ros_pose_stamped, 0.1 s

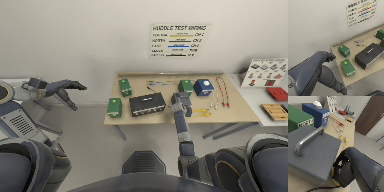R 464 -331 36, 28 0 -96, 2 -100 0, 0, tips 15 35 106, 19 55 108, 6 45 63, -10 43 55, -22 42 50. L 371 302 390, 0 -34 -94, -100 1 0, 96, tips 15 12 123, 21 -106 124, 4 -106 125, -13 -107 122, -28 -104 102. Base. Camera 102 -1 766, 58 -1 -81, -2 -100 0
right_pose: {position: {x: 0.4636, y: -0.3312, z: 0.0362}, orientation: {x: -0.990, y: -0.008, z: -0.143, w: 0.001}}
right_gripper: {position: 0.0001}
right_thumb: {thumb_x: 0.0145, thumb_y: 0.0353, thumb_z: 0.1057}
right_index: {index_x: 0.0186, index_y: 0.0555, index_z: 0.1082}
right_middle: {middle_x: 0.0065, middle_y: 0.0454, middle_z: 0.0626}
right_ring: {ring_x: -0.0100, ring_y: 0.0429, ring_z: 0.0553}
right_little: {little_x: -0.0219, little_y: 0.0422, little_z: 0.0503}
left_pose: {position: {x: 0.3706, y: 0.3023, z: 0.3902}, orientation: {x: 0.694, y: -0.699, z: 0.122, w: 0.121}}
left_gripper: {position: 0.0960}
left_thumb: {thumb_x: 0.0151, thumb_y: 0.0120, thumb_z: 0.1231}
left_index: {index_x: 0.0211, index_y: -0.1057, index_z: 0.1242}
left_middle: {middle_x: 0.0040, middle_y: -0.1062, middle_z: 0.1253}
left_ring: {ring_x: -0.0125, ring_y: -0.1069, ring_z: 0.1215}
left_little: {little_x: -0.0281, little_y: -0.1044, little_z: 0.1022}
base: {forward: 0.0000, left: 0.0000, turn_left: 0.000}

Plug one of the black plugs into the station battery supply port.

right_pose: {position: {x: 0.4723, y: -0.3306, z: 0.0377}, orientation: {x: -0.989, y: -0.009, z: -0.148, w: 0.001}}
right_gripper: {position: 0.0000}
right_thumb: {thumb_x: 0.0202, thumb_y: 0.0524, thumb_z: 0.0957}
right_index: {index_x: 0.0226, index_y: 0.0383, index_z: 0.0960}
right_middle: {middle_x: 0.0065, middle_y: 0.0454, middle_z: 0.0620}
right_ring: {ring_x: -0.0101, ring_y: 0.0431, ring_z: 0.0552}
right_little: {little_x: -0.0219, little_y: 0.0421, little_z: 0.0504}
left_pose: {position: {x: 0.3716, y: 0.3026, z: 0.3897}, orientation: {x: 0.695, y: -0.699, z: 0.122, w: 0.121}}
base: {forward: -0.0001, left: -0.0001, turn_left: 0.000}
